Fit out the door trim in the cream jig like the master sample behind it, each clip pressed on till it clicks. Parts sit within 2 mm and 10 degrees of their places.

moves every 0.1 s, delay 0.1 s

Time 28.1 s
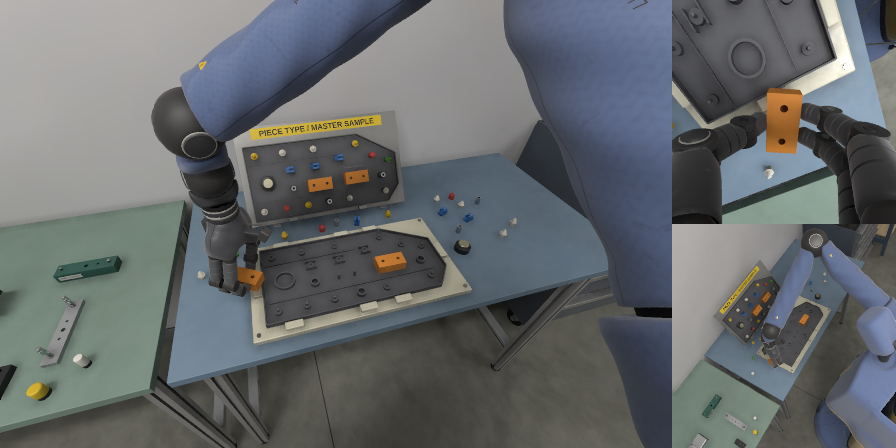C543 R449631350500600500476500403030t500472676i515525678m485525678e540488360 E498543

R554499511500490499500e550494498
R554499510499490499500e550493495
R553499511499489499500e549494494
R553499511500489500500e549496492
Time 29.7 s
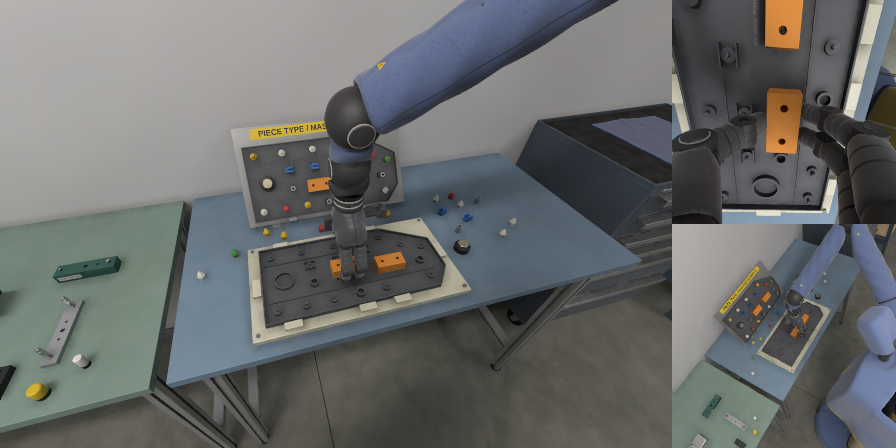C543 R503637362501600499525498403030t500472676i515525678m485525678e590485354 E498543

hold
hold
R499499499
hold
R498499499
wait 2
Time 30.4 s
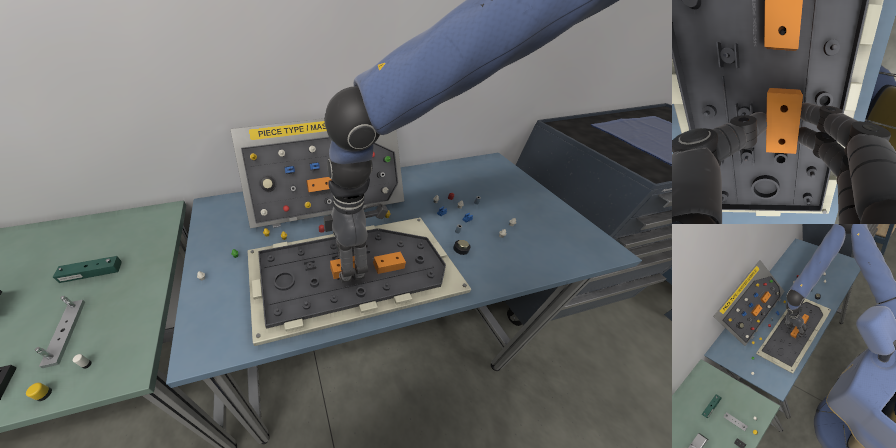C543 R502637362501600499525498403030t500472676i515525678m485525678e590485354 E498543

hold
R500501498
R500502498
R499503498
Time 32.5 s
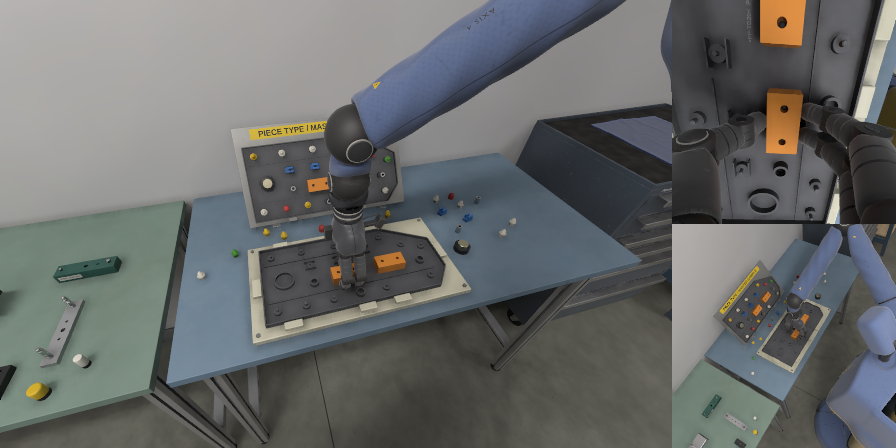C543 R502643362501600499525498403037t500468676i515528678m485528678e588490357 E498543

Rt500500499i500503500m500503500
R499498498t500501500i500504500
R499497498
R499494499m500502500
R499491499i500501500
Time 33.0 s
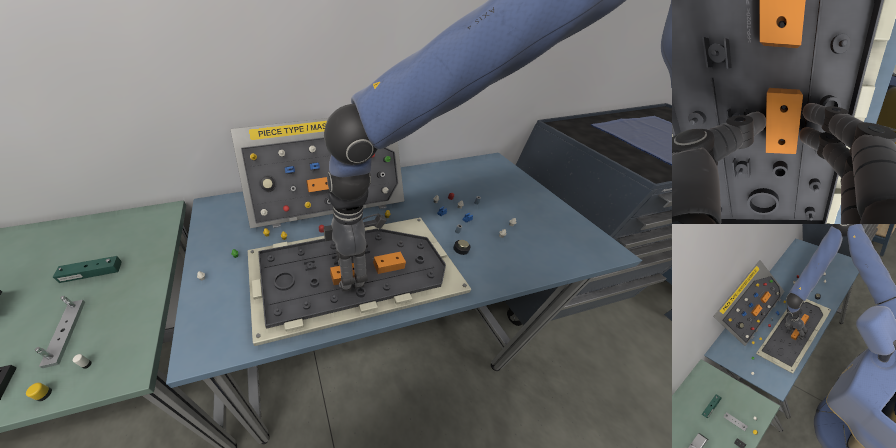C543 R502643362501600499525498403040t500468676i515531678m485530678e588490357 E498543

R499487499t500499500
R499484499t500503500i500496500m500497500
R501481500t500502500i500498500m500498500
R504480501t500508498i500494498m500493498e511489490
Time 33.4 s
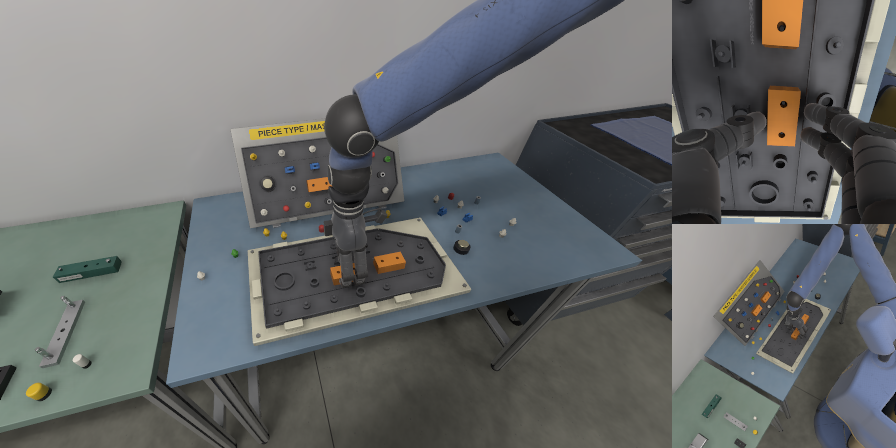C543 R502638362501600499525499403038t500469676i515530678m485530678e590486354 E498543

R512486504500500500500t500501500i500499500m500499500e516493490
R522493507t500507499i500494499m500494499e523497490
R535498511t500498501i500500501m500501501e534502488
R544499514501500500500t500503500i500498500m500498500e542503485
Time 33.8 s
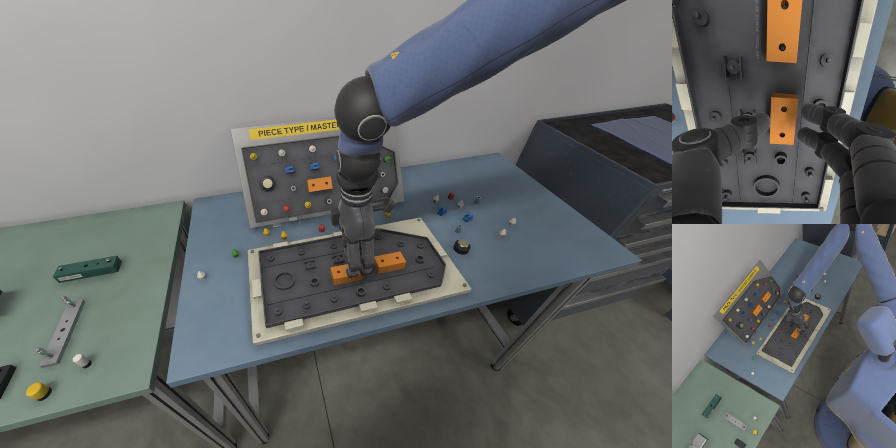C543 R510633365501600499525499403028t500475675i515526677m485526677e600483349 E498543

R550499516t500496501i500502501m500502501e546505482
R552499517e546505480
R550499517500500500500e542506480
R548499516m500501500e545514481
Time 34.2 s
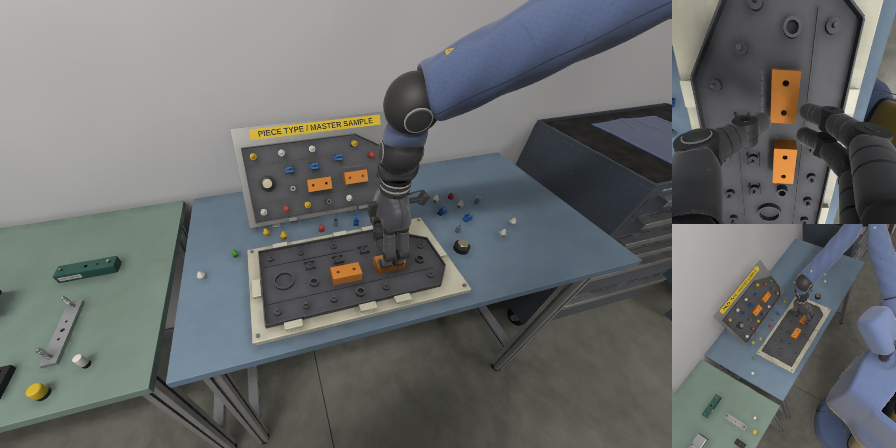C543 R530633372500600499525499403032t500472676i515527678m485527678e618485341 E498543

R550499516e555534483
R552500516e564550482
R553499518e560554481
R553499517501500499500e550546479
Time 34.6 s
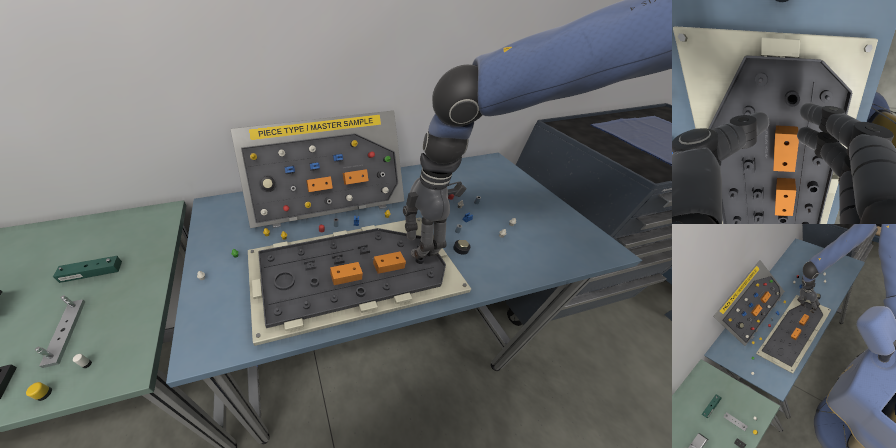C543 R552633379499600499525499403033t500471676i515527678m485527678e643502332 E498543

R550499516
R548499515
R542501514
R535504512
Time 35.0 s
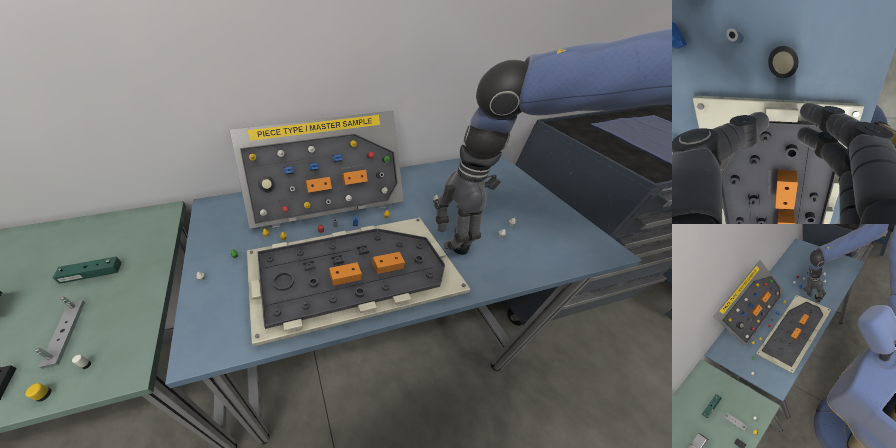C543 R573634386499600499525500403033t500471676i515527678m485527678e655511323 E498543

R526510509
R516516505e506510497
R507515502e502507501
R501510500e501506502
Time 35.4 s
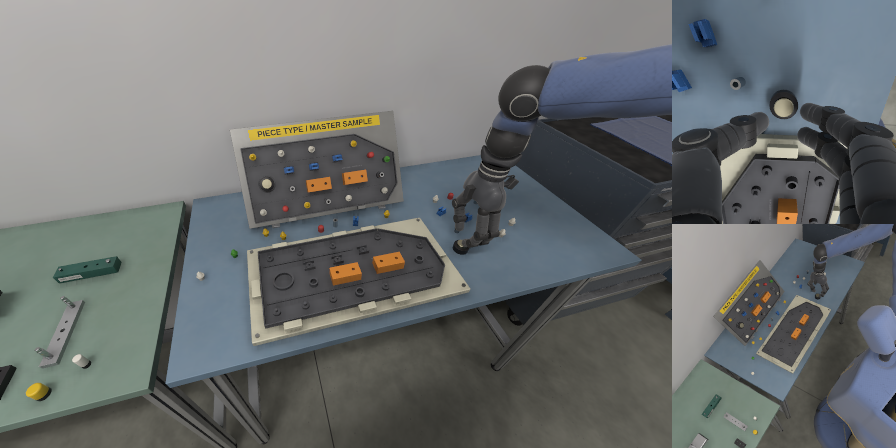C543 R583639390500600499525499403033t500471676i515527678m485527678e658514321 E498543

R499504499e501504501
hold
hold
hold
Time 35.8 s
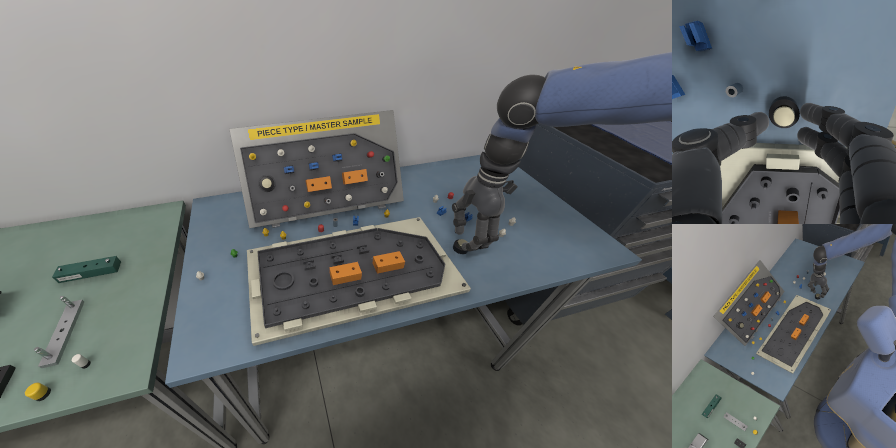C543 R583641390500600500525500403033t500471676i515527678m485527678e658514321 E498543

R499504499
R498509500t500503500i500496500m500496500
R498510500t500504500i500495500m500495500
R498506500t500504500i500495500
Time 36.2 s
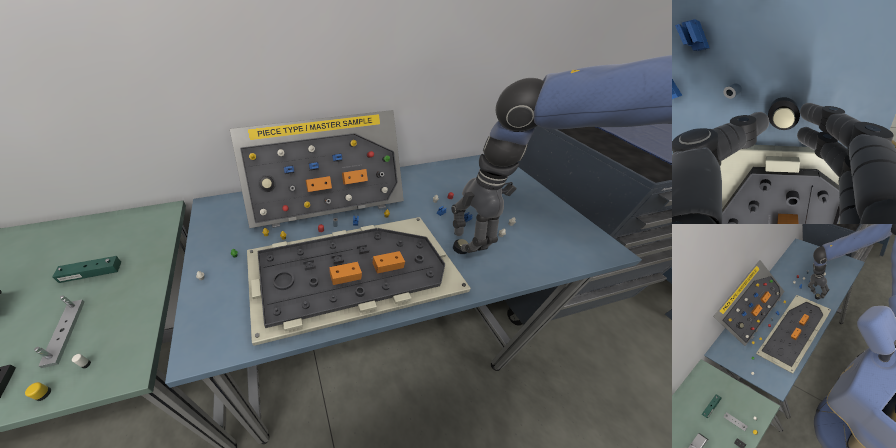C543 R583643390500600500525500403030t500473676i515526678m485526678e658516323 E498543

R499503499t500504500i500495500m500495500
Rt500504500i500495500m500495500
Rt500504500i500499500m500495500
R499499499t500501500i500499500m500499500
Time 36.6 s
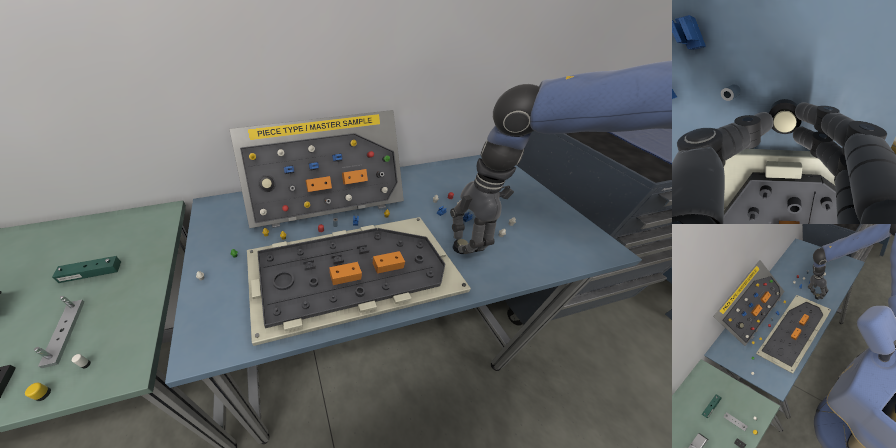C543 R583645390500600500525500403022t500477677i515521679m485521679e658516323 E498543

Rt500504498i500496498m500497498
R499499499t500508497i500493497m500494497
R499496499t500510496i500492497m500492497
R499493499t500509497
R499486499
R499482498
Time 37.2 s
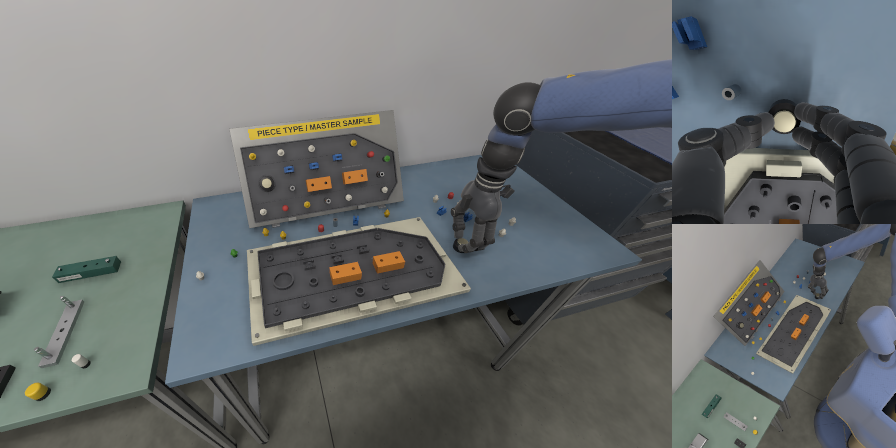C543 R583644390500600500525500403021t500478676i515521678m485521678e658516322 E498543

R499481499
R499485499e501495497
R499491499e500497499
Re501499499
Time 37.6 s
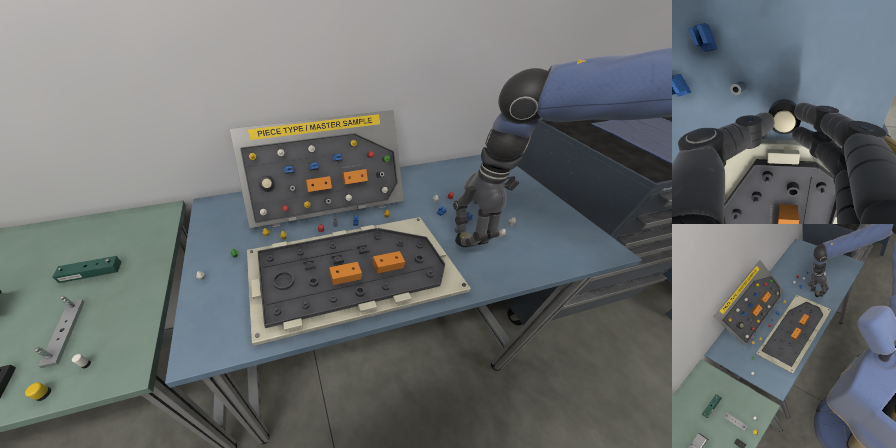C543 R583637390500600500525500403021t500478676i515521678m485521678e658513321 E498543

hold
hold
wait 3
R499497499
hold
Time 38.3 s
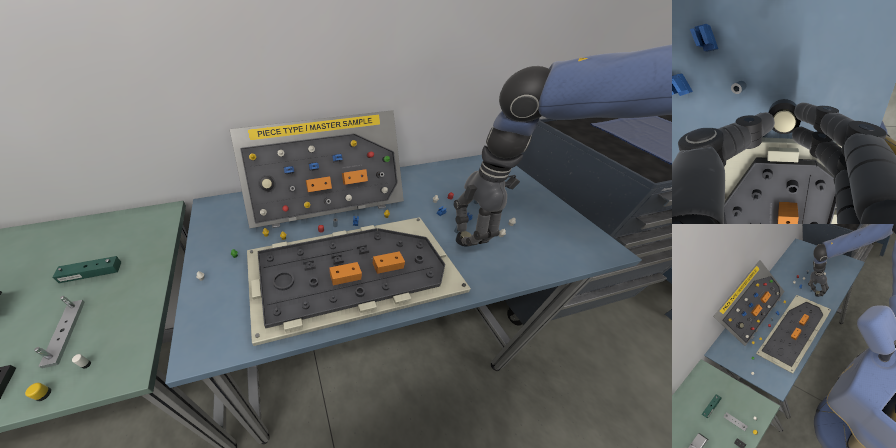C543 R583637390500600500525500403021t500478676i515521678m485521678e658513320 E498543

hold
hold
R498492499
R495485498
R486478496
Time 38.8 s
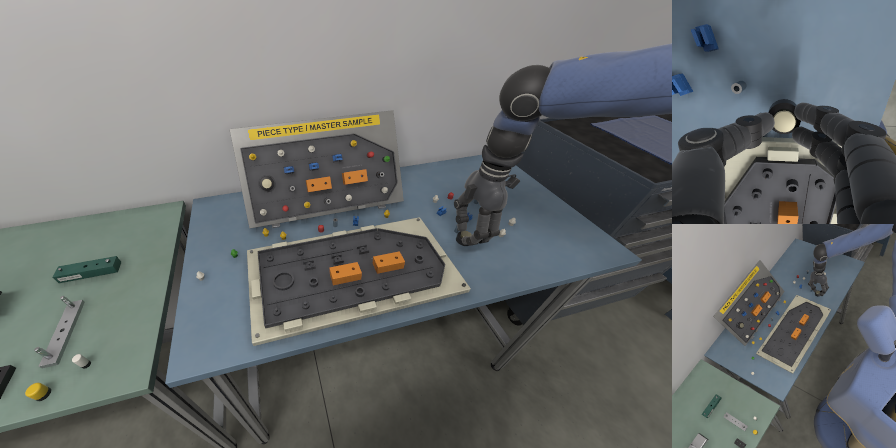C543 R583635390500600500525500403021t500478676i515521678m485521678e658512320 E498543

R475477493e490488506
R463484490e484487513
R453492487e478490520
R447497486e474493525
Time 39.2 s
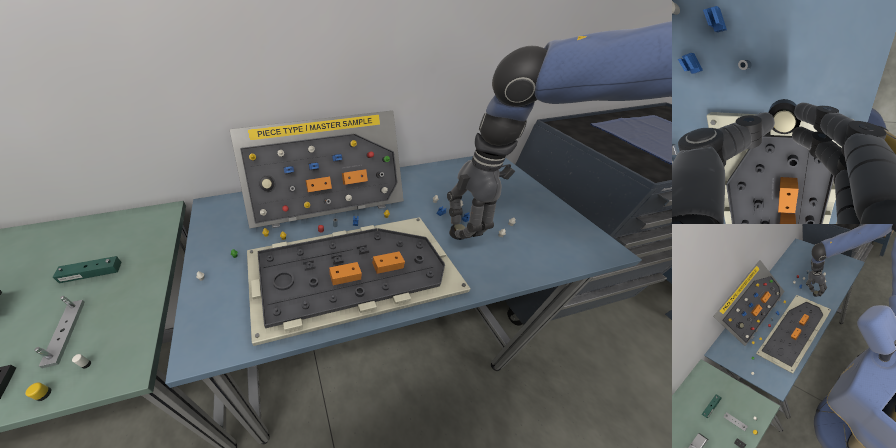C543 R571628387500600500525500403021t500478676i515521678m485521678e651506325 E498543

R444499485e471494527
R442499484e468494528
R442498484e464496529
R442497484e463495528
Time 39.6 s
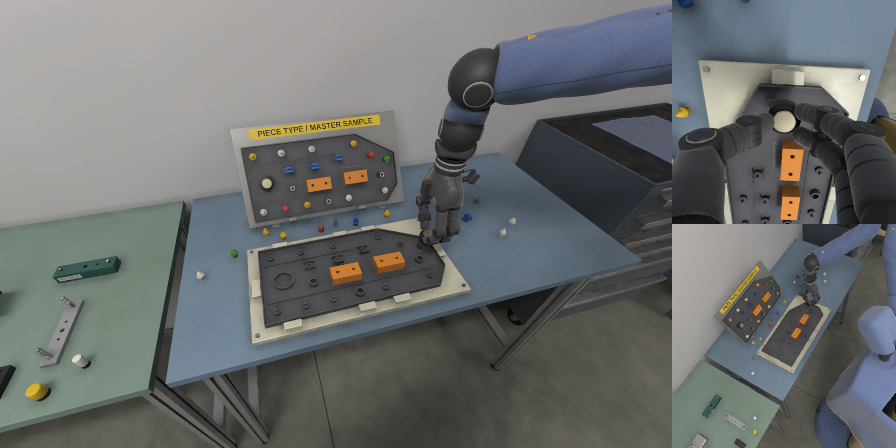C543 R551629382501600500525500403021t500478676i515521678m485521678e641503334 E498543

R442499484e460496528
R442499484e458497527
R441498484e456498526
R442498484499500500500e454498525
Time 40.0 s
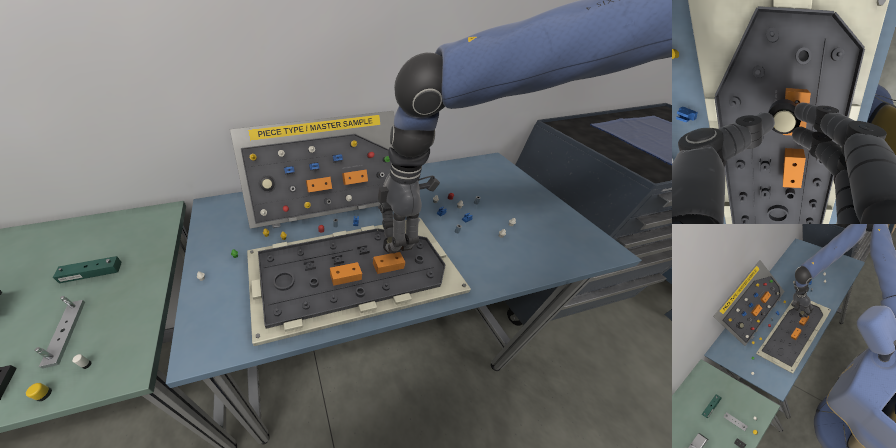C543 R528629375501600500525500403021t500478676i515521678m485521678e623500346 E498543

R442499484e453499524
R443499485e452499521
R443498485
R443498484
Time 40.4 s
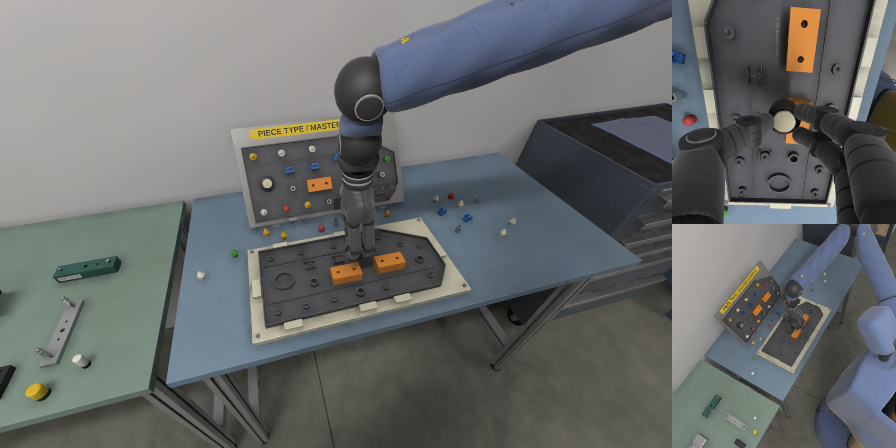C543 R501628368501600499525499403021t500478676i515521678m485521678e597498359 E498543

R442498484
R444499485e449501513
R449499486
R457499488
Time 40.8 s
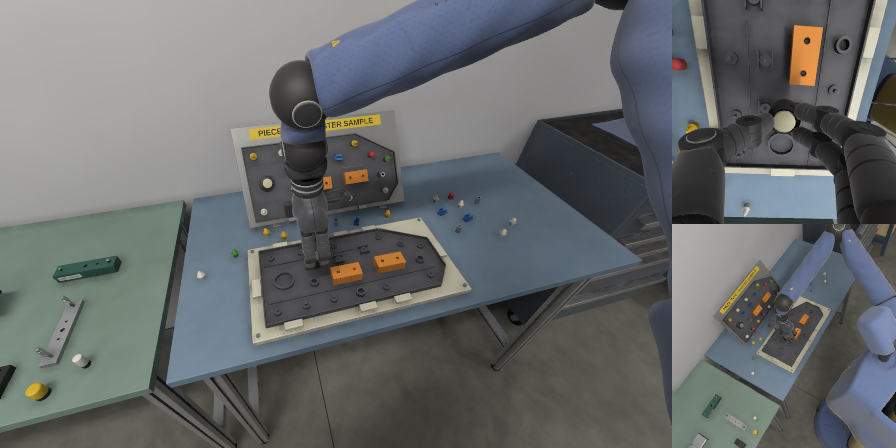C543 R478628362501600499525499403021t500478676i515521678m485521678e575498364 E498543

R466502490
R477509493
R485517495500500500500
R493518499e490512506
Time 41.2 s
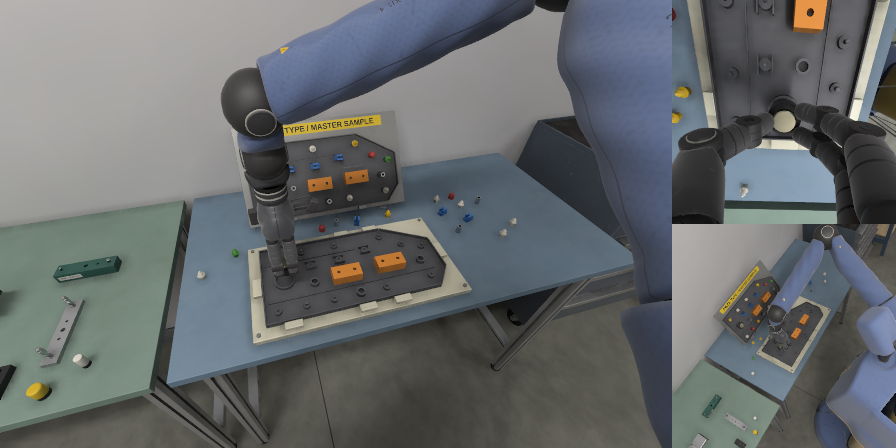C543 R466631359501600499525499403021t500478676i515521678m485521678e564502367 E498543

R497515499
R500509499
R500504498
R500500499
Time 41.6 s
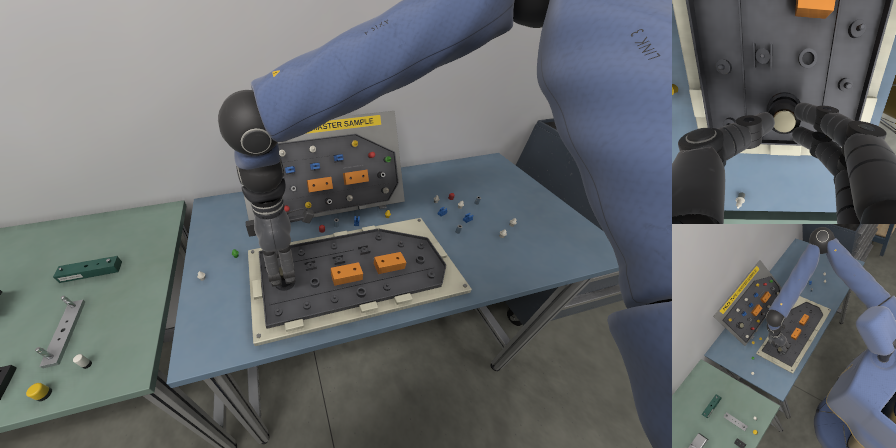C543 R465637359501600499525499403021t500478676i515521678m485521678e562504368 E498543

R499500499
hold
hold
hold
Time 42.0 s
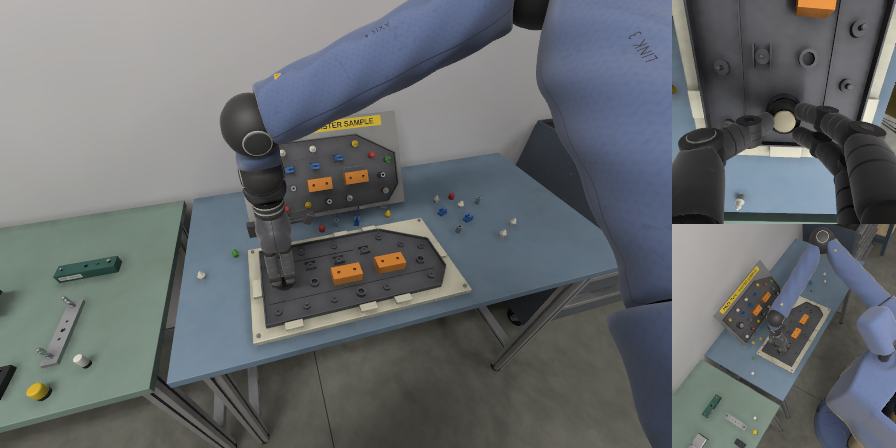C543 R465638359501600499525499403021t500478676i515521678m485521678e562505369 E498543

R499500499
R500502499
R500503499
R499502499
R499502499
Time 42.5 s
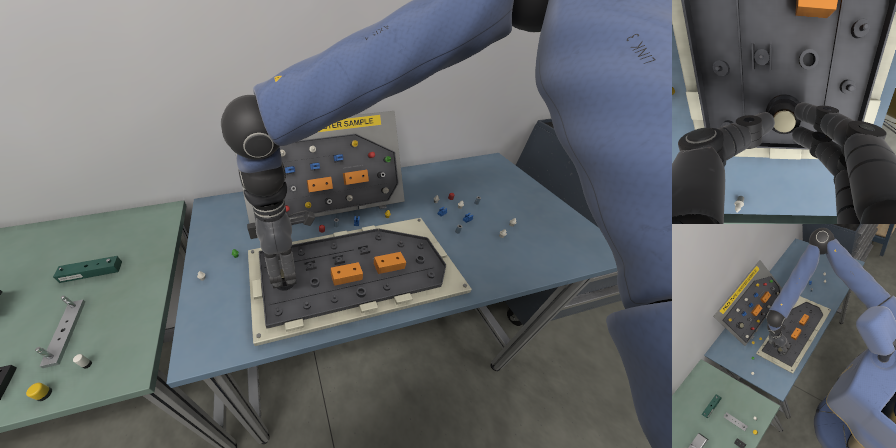C543 R465639359501600499525499403021t500478676i515521678m485521678e562505369 E498543

R499502499
hold
hold
hold
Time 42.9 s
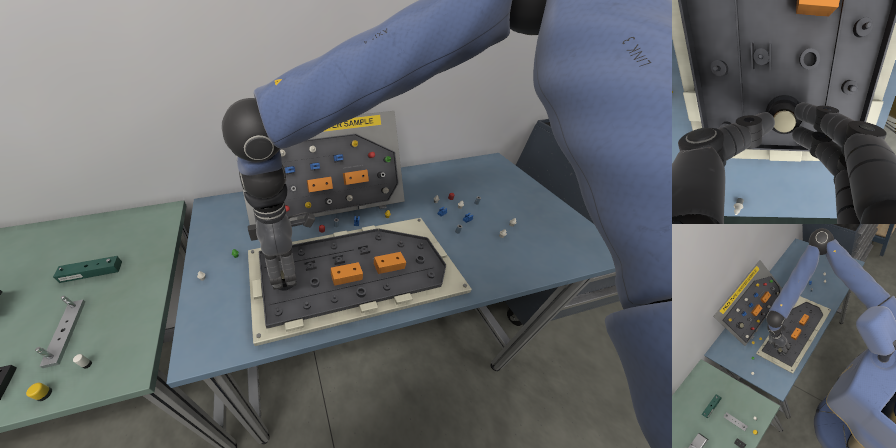C543 R465640359501600499525499403021t500478676i515521678m485521678e562506369 E498543

R499502499
R499506499
R499507499
R499508499
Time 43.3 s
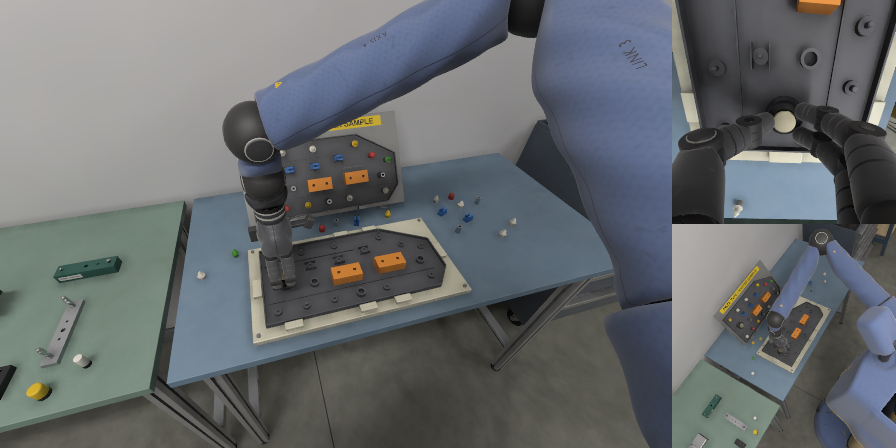C543 R465641359501600499525499403021t500478676i515521678m485521678e562507370 E498543

R499510499
R499511499
R500511499
R500511499
hold
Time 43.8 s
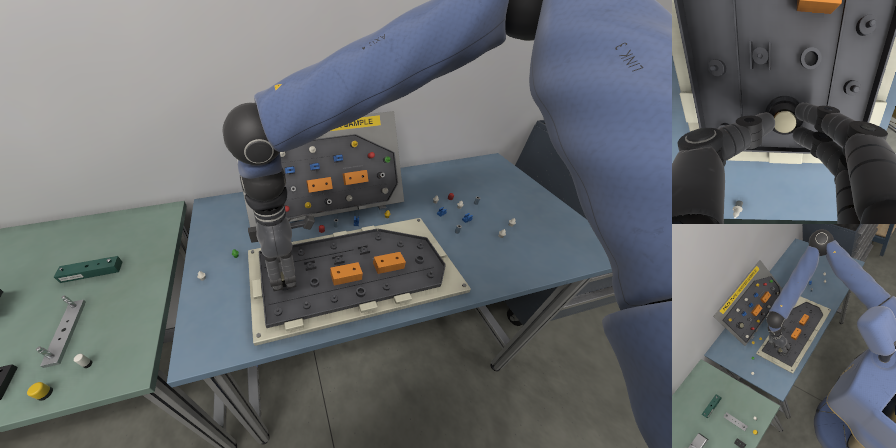C543 R464641360501600499525499403021t500478675i515522678m485522678e561508371 E498543

hold
R500506499t500506498i500493498m500493498
R500501499t500501500i500497499m500498499
R500499499t500496501i500503500m500503500
R499498498t500494501i500504500m500505500
R499495498t500493502i500505501
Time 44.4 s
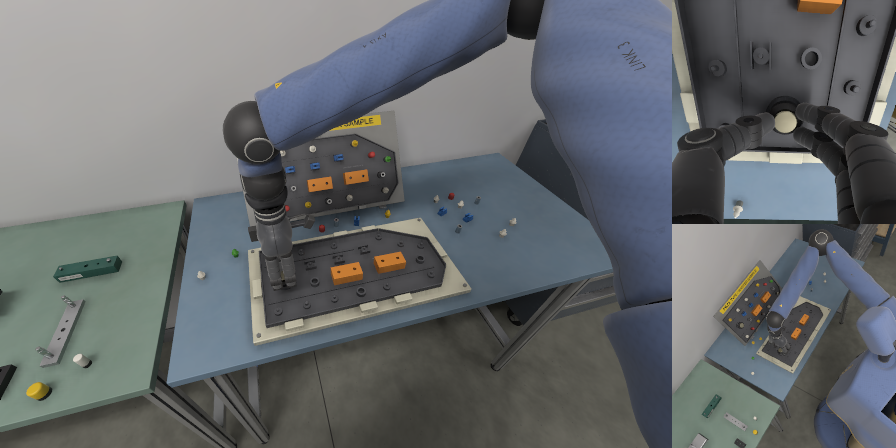C543 R465641359501600499525499403023t500477675i515523677m485523678e562507370 E498543

R499491498t500494501
R500487499t500498500i500501500e502490496
R500486499t500505500i500495500m500496500
R503485501500499500500t500505500i500495500
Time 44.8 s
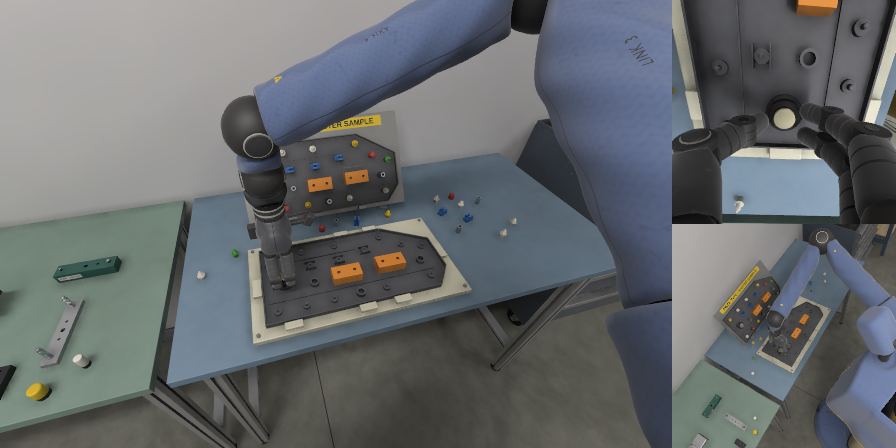C543 R465638359501600499525499403033t500471677i515527678m485527678e562505369 E498543

R508486504t500501500i500499500m500499500
R519491508500498499500t500503499i500497499m500498500
R529496512499497499500t500501500i500499500
R539499517t500504499i500497499
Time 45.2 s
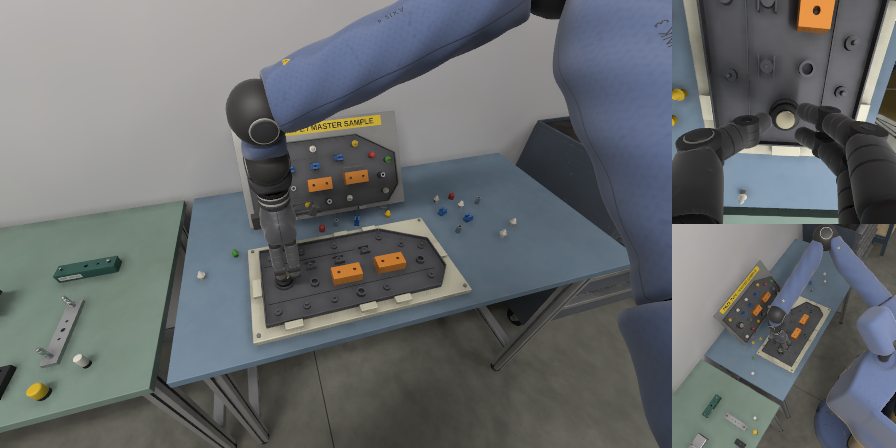C543 R471633362501600499527499404025t500476676i515523678m485523678e571501366 E498543

R546499521499498500500t500506498i500495499m500496499e545500492
R549499522499498500500t500500501i500501500m500499500e546498489
R550499522499497499500t500498501i500502501
R549499521m500501501
